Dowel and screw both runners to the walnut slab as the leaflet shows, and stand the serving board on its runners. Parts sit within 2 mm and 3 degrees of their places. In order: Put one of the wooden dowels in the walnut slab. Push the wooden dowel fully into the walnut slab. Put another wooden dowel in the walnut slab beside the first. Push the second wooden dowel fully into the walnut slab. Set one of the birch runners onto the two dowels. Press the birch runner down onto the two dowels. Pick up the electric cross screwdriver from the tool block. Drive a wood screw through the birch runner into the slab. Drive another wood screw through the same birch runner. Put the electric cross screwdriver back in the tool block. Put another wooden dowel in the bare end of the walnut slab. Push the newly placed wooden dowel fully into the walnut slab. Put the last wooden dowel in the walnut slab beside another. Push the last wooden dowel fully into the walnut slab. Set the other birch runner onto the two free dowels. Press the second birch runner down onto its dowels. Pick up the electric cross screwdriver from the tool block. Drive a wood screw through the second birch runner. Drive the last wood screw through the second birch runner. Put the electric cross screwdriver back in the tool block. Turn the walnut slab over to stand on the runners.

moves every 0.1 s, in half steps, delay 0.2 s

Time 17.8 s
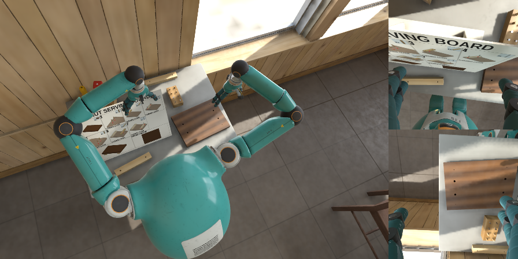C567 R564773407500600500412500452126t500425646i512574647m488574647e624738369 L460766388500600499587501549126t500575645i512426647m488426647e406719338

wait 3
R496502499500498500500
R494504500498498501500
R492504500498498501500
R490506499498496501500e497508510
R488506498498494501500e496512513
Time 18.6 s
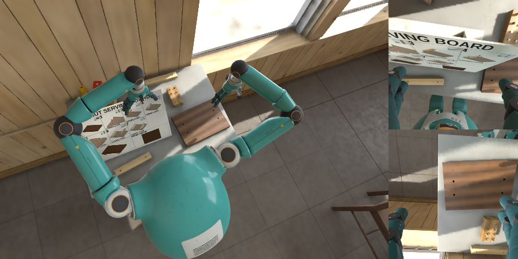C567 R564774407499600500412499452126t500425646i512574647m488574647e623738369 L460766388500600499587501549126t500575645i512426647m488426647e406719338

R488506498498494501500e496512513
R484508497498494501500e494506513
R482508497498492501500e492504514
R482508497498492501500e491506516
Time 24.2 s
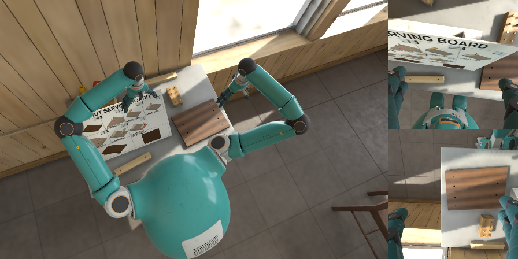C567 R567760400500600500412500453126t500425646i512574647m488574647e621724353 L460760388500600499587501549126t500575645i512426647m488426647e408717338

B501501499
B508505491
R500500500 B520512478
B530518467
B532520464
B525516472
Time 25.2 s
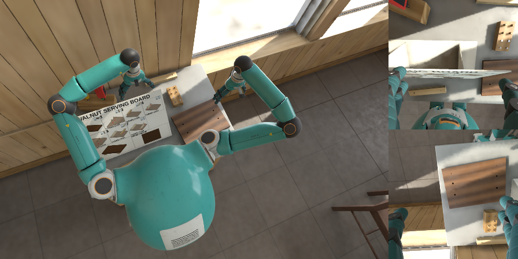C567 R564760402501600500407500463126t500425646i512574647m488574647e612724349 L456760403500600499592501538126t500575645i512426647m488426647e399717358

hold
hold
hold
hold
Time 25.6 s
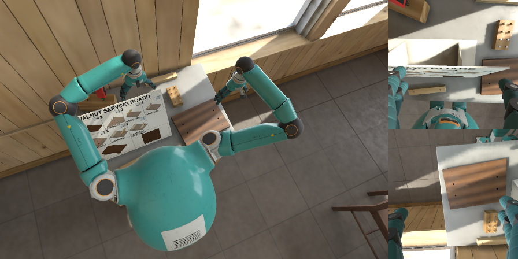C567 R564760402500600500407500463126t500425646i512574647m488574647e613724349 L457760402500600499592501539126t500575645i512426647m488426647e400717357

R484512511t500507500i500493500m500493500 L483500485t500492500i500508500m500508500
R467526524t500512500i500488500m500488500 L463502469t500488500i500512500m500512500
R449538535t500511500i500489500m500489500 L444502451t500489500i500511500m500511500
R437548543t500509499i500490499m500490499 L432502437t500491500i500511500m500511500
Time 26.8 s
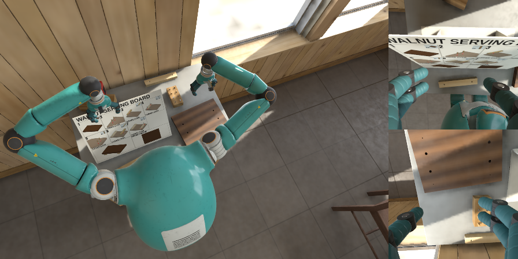C567 R534783423500600499407499462078t500448646i512544647m488544647e600746394 L425761372500600500592500539079t500553646i512456647m488456647e368721327

R428554550t500509500i500488500m500488500e436534551 L422502429t500491500i500512500m500512500
R430554550t500509500i500488500m500488500e439524542 L421502431500500500500t500491500i500513500m500513500
R430554550t500512500i500487500m500487500e434528539 L423502431t500489500i500513500m500513500
R434554549502498500500t500512500i500488500m500488500 L424502429500500502500t500488500i500513500m500513500
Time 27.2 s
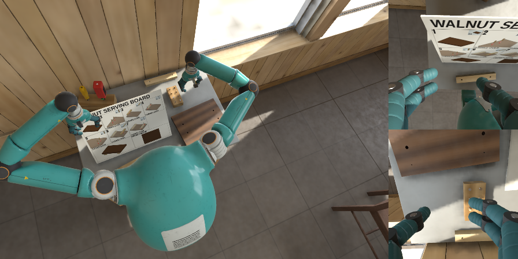C567 R518796434501600499408500462054t500458646i512530647m488530647e585757409 L407762356500600500592500539055t500542646i512470647m488470647e359727304

R448554539t500512500i500494500m500494500 L421502431t500487499i500506499m500506499
R465552526t500513500i500496500m500496500 L421502431t500487499i500506499m500506499
R483548513t500510500 L425502431t500487500i500504500m500504500
R495540503t500508497i500492497m500492497 L432502437t500493500i500501500m500501500
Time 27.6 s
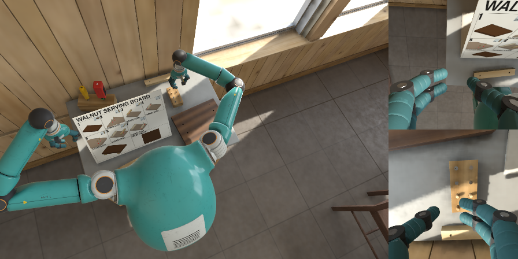C567 R504808444501600499408500461027t500472646i512516647m488516647e571764416 L390762340500600501592500538028t500528646i512484647m488484647e358734279

R500522500t500504500i500499500m500499500 L446502451t500493497i500508498m500508498
R500506500t500507497i500495498m500495498 L463500467t500497500i500501500m500501500
Rt500513495i500492497m500492497 L481500484t500493497i500505498m500505498
Rt500500501i500502501m500502501 Lt500485494i500510496m500510496
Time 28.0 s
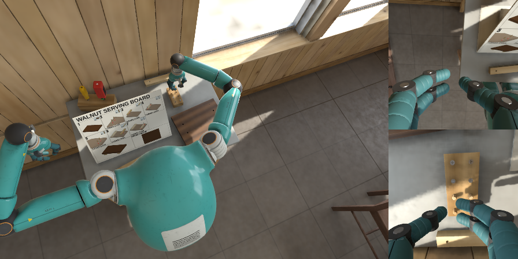C567 R501816445500600500408500461012t500483645i512512646m488512646e569768417 L374763325500600500592499538009t500516644i512489646m488489646e363739261

Lt500501500i500500501m500500501
Lt500497499i500503499m500503499
R500502500 Lt500507505i500493503m500493503
R500514500 Lt500504503
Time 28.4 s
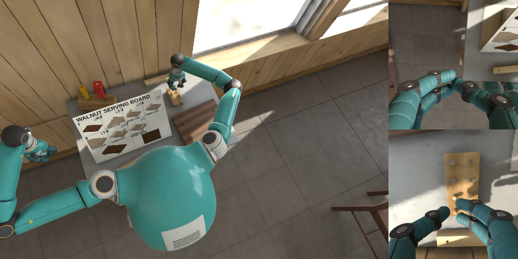C567 R501816445500600500408500461007t500487644i512511646m488511646e570768417 L373763324500600500592500538000t500506641i512495644m488495644e364740259

R498528500i500501500m500501500
R498530500
R498526500 Li500499500m500499500
R498524500
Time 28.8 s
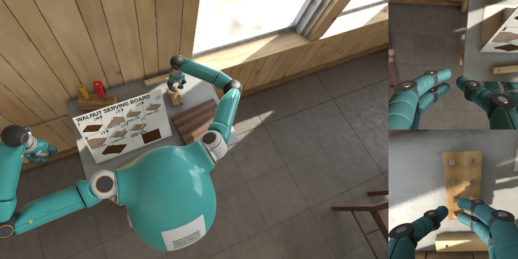C567 R501820445500600500408500461013t500484646i512514647m488514647e570770417 L373763324500600500592500538007t500513645i512489647m488489647e364740259

R500522500
R500512500
hold
hold
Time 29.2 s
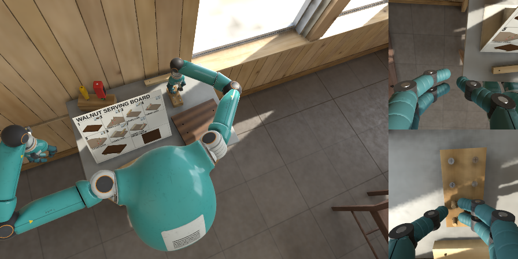C567 R501825445500600500408500461013t500484646i512514647m488514647e570772416 L373763324500600500592500538008t500513646i512488647m488488647e364740259

R498502498
R498504498
hold
hold
hold
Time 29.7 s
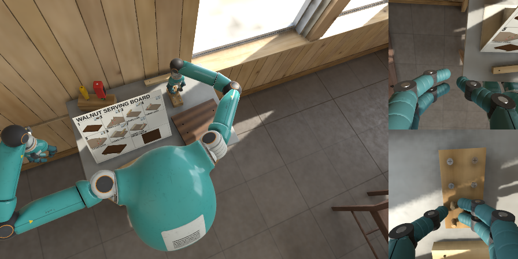C567 R501825445500600500408500461013t500484646i512514647m488514647e570773416 L373763324500600500592500538008t500513646i512488647m488488647e364740259

hold
hold
hold
hold
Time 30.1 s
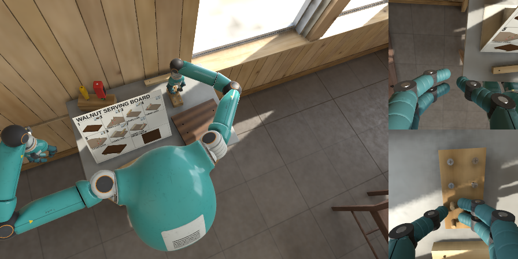C567 R501825445500600500408500461013t500484646i512514647m488514647e570773416 L373763324500600500592500538008t500513646i512488647m488488647e364740259

hold
hold
hold
hold
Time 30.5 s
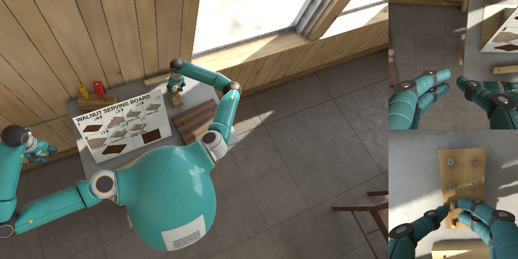C567 R501825445500600500408500461013t500484646i512514647m488514647e570773416 L373763324500600500592500538008t500513646i512488647m488488647e364740259

hold
hold
hold
hold
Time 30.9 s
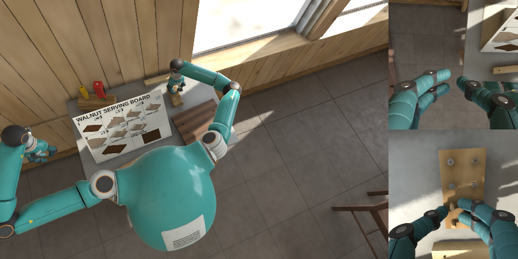C567 R501825445500600500408500461013t500484646i512514647m488514647e570773416 L373763324500600500592500538008t500513646i512488647m488488647e364740259

hold
hold
hold
hold
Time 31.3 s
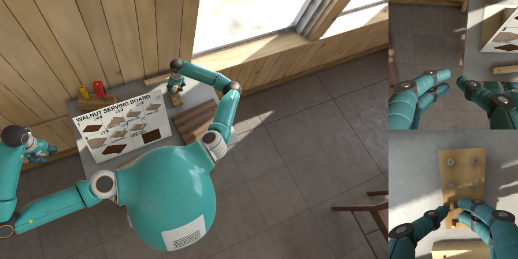C567 R501825445500600500408500461013t500484646i512514647m488514647e570773416 L373763324500600500592500538008t500513646i512488647m488488647e364740259

hold
R500498500
hold
R500498500
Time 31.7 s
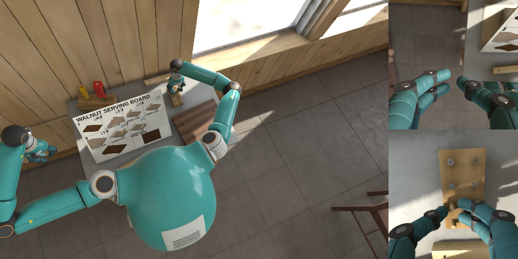C567 R501825445500600500408500461013t500484646i512514647m488514647e570773416 L373763324500600500592500538008t500513646i512488647m488488647e364740259

R500498500
hold
hold
Rt500505500i500495500m500495500
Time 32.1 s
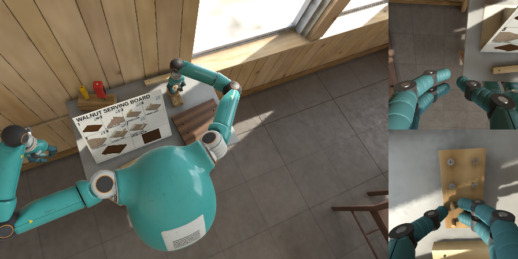C567 R501825445500600500408500461013t500484646i512514647m488514647e570773416 L373763324500600500592500538008t500513646i512488647m488488647e364740259

hold
Rt500506500i500494500m500494500
Rt500506500i500494500m500494500
Rt500505500i500494500m500494500
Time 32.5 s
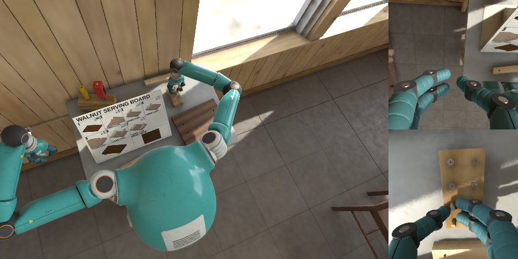C567 R501825445500600500408500461007t500487646i512511647m488511647e570772416 L373763324500600500592500538008t500513646i512488647m488488647e364740259

Rt500502499i500498499m500499499
Rt500504497i500496497m500498498
hold
Rt500506498i500493498m500497499
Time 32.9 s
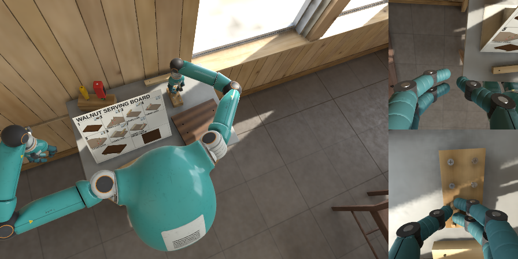C567 R501825445500600500408500461000t500491646i512509648m488506646e570772416 L373763324500600500592500538008t500513646i512488647m488488647e364740259

Rt500505499
hold
R500498500
R500488500
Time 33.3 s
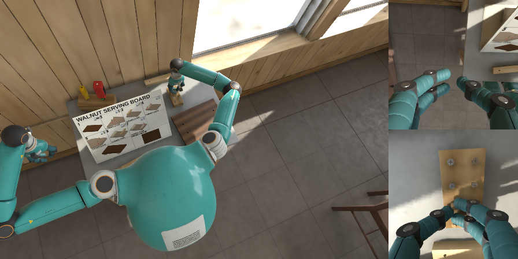C567 R501825445500600500408500461000t500492646i512509648m488504645e570772416 L373763324500600500592500538008t500513646i512488647m488488647e364740259

R500476500
R500470500
R500472500
R500484500
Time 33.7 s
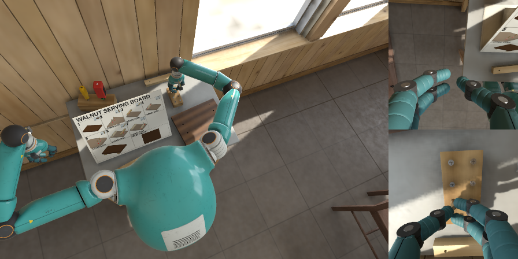C567 R501822445500600500408500461000t500492646i512509648m488503645e570771417 L373763324500600500592500538008t500513646i512488647m488488647e364740259

hold
hold
R505482497i500492497
R516464493t500505498m500499500
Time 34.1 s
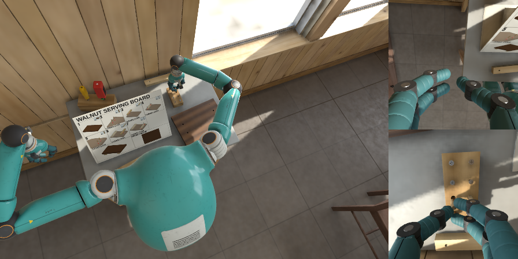C567 R501819445500600500408500461000t500492646i512509648m488503645e569770417 L373763324500600500592500538008t500513646i512488647m488488647e364740259

R542466481
R569482468500500502500e575470467
R585492461i500492496
R589498458
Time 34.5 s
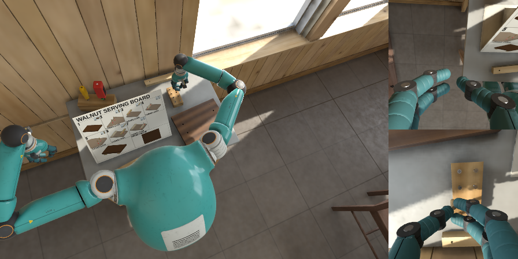C567 R507813442500600500408500461000t500492646i512508648m488503646e574767415 L373763324500600500592500538008t500513646i512488647m488488647e364740259

R589500459
R589502459
R589500458
R591500458
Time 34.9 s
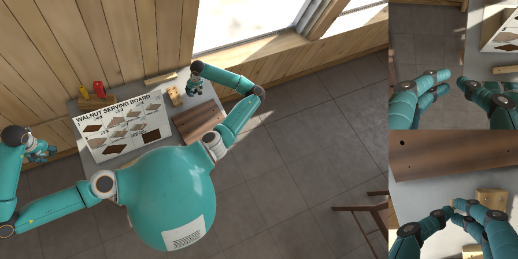C567 R525812434499600501408500461000t500492646i512508647m488503646e593759403 L373763324500600500592500538008t500513646i512488647m488488647e364740259

R591500460
R585502461
R569512468
R551524477
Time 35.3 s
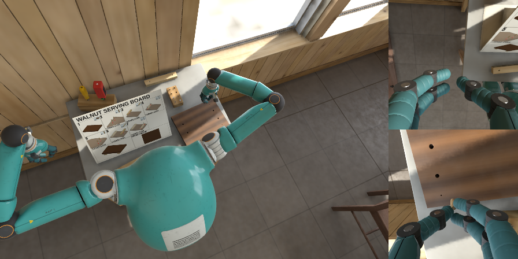C567 R547812424500600501408500461000t500492646i512508647m488503646e607742385 L373763324500600500592500538008t500513646i512488647m488488647e364740259

R527532489
R509534496 L500500500
R502522498
hold
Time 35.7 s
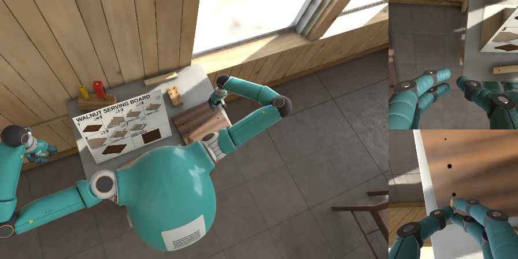C567 R556818420500600500408500461000t500492646i512508647m488503646e608730374 L373763324500600500592500539008t500513646i512488647m488488647e364740259

hold
hold
R498514502495500503500
R495528503493500507500
R498526502495500505500
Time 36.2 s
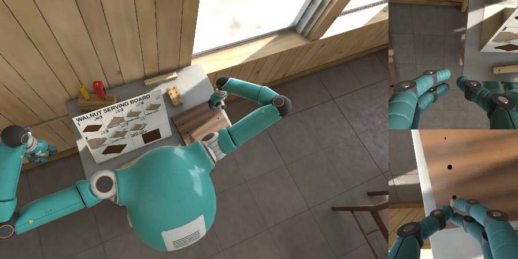C567 R556820420500600500408500461000t500492646i512508647m488503646e608731375 L373763324500600500592500538008t500513646i512488647m488488647e364740259

R500516502
R500512500
R500512500
R500508500
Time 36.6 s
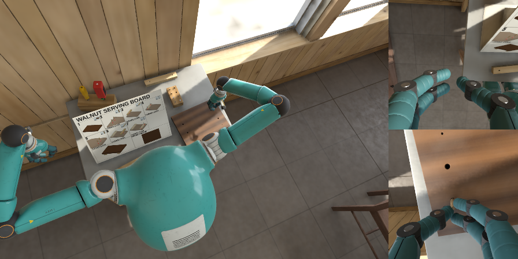C567 R555824420496600497408495461000t500492646i512508647m488503646e608734377 L373763324500600500592500538008t500513646i512488647m488488647e364740259

hold
hold
R500500500
hold
hold
hold
R500500500
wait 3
Rt500504498i500495498
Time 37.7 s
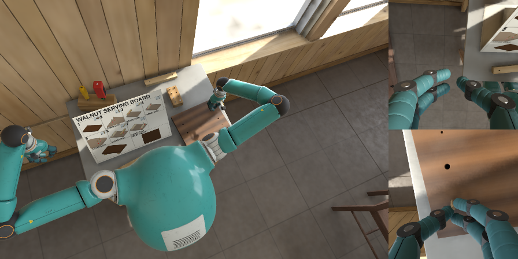C567 R555826420496600497408495461000t500491646i512509648m488503646e608735378 L373763324500600500592500538008t500513646i512488647m488488647e364740259

Rt500501500i500498500
Rt500499500i500501500m500501500
Rt500498500i500502500m500503500
Rt500496499i500503499m500504500
Rt500495499i500504499m500506500
Rt500494500i500506500m500508501
Ri500503500m500507501
Rt500498500m500505501
hold
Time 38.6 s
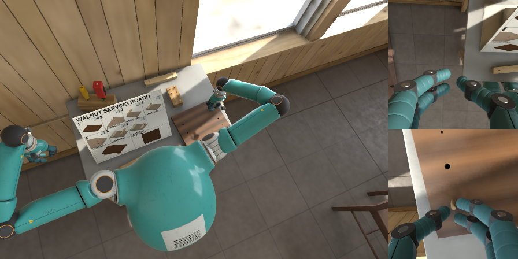C567 R555826420496600497408495461008t500486645i512513647m488509646e608735378 L373763324500600500592500538008t500513646i512488647m488488647e364740259

R500498500
R498486500503500496500m500501500
R494476497505500495500
R484482487505500495500
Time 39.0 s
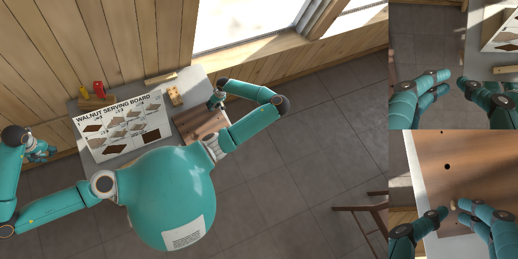C567 R555826420496600497408495461013t500484645i512515647m488514646e608735378 L373763324500600500592500538008t500513646i512488647m488488647e364740259

R479494480
R484508487
R493518495
R498520498
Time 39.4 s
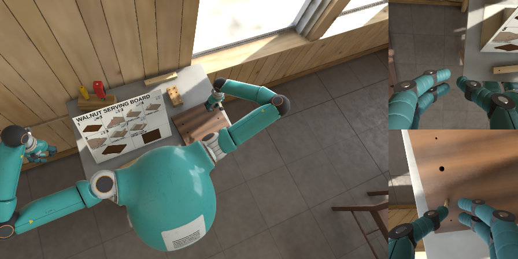C567 R553822418500600500408500461013t500484645i512515647m488514647e608734377 L373763324500600500592500539008t500513646i512488647m488488647e364740259

R498522498
R498524498t500500501
R498528498
R498530498
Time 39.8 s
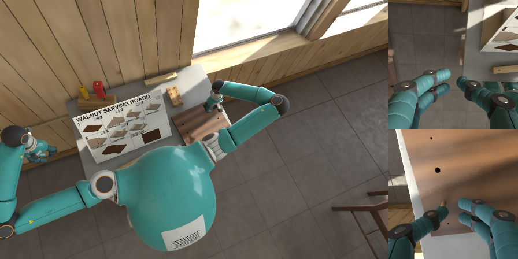C567 R552824417500600501408501461013t500484645i512515647m488514647e608735378 L373763324500600500592500538008t500513646i512488647m488488647e364740259

R498532498t500499502
R496536497
R496538497t500498503
Rt500497504
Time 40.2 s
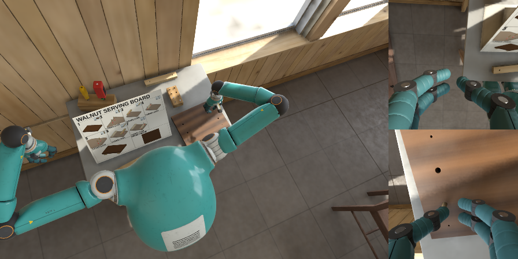C567 R552826417502600502408502461011t500486644i512515647m488514647e608736379 L373763324500600500592500538008t500513646i512488647m488488647e364740259

hold
Rt500495505
hold
R494530497t500494505
R494512497t500494505
R488488500t500493505
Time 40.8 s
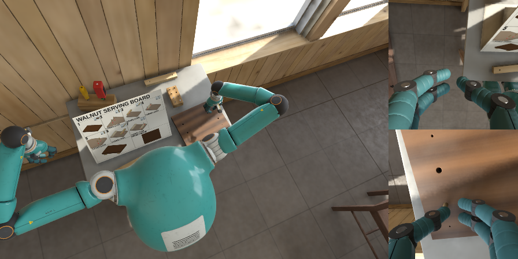C567 R553826418503600502408503462010t500487644i512515647m488514647e608737380 L373763323500600500592500539008t500513646i512488647m488488647e364740259

R470464511
R445450524t500499500
R422462534t500503497
R407480542t500504497
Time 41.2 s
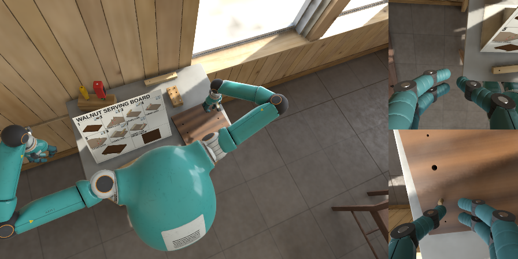C567 R549822418500600500408500461017t500481649i512515647m488514647e608737380 L373763324500600500592500539008t500513646i512488647m488488647e364740259

R400488545e438594594
R398488544e419574589
R399488542
R401488543
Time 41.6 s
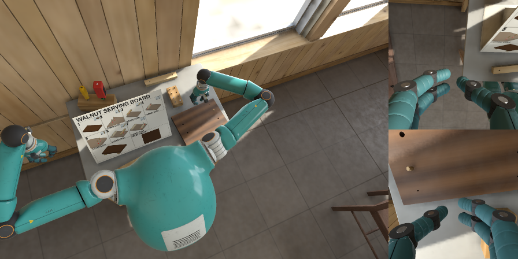C567 R530816427500600499408499461013t500484646i512515647m488514647e599756398 L373763324500600500592500538008t500513646i512488647m488488647e364740259

R402488545502500500500
R405490541
R418502536
R438516527
